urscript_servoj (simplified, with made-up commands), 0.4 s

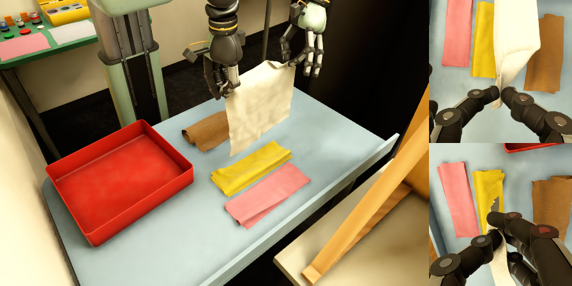R joints 114 9 -111 97 -70 19 -3, 512 -2 298, 3 0 -100, -100 1 -3, 0, tips 0 -7 145, 23 -4 145, 0 8 149, -23 -4 145. L joints 117 58 -120 109 -57 27 145, 512 228 302, 0 -44 -90, -100 -1 0, 0, tips 0 10 144, 23 -78 146, 0 -7 147, -23 -77 145. Torso joints 820. Base. Camera 984 -375 714, -58 41 -70, 60 80 -2
right: servoj([1.9811, 0.1622, -1.9397, 1.6886, -1.2225, 0.3296, -0.0488])
right: rq_move(255)
right: set_thumb([0.000, -0.007, 0.145])
right: set_index([0.023, -0.004, 0.145])
right: set_middle([0.000, 0.008, 0.149])
right: set_ring([-0.023, -0.004, 0.145])
left: servoj([2.0344, 1.0149, -2.0998, 1.8940, -0.9976, 0.4649, 2.5319])
left: rq_move(255)
left: set_thumb([0.000, 0.010, 0.144])
left: set_index([0.023, -0.078, 0.146])
left: set_middle([0.000, -0.007, 0.147])
left: set_ring([-0.023, -0.077, 0.145])
set_torso([0.820])
set_base([0.000, 0.000, 0.0000])

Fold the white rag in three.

right: servoj([1.9861, 0.1626, -1.9366, 1.6879, -1.2262, 0.3350, -0.0498])
right: set_thumb([0.000, 0.004, 0.140])
right: set_middle([0.000, -0.003, 0.144])
right: set_ring([-0.023, -0.005, 0.145])
left: servoj([2.0276, 1.0135, -2.0994, 1.8917, -0.9912, 0.4660, 2.5279])
left: set_thumb([0.000, 0.000, 0.140])
left: set_index([0.023, -0.077, 0.146])
left: set_middle([0.000, 0.009, 0.139])
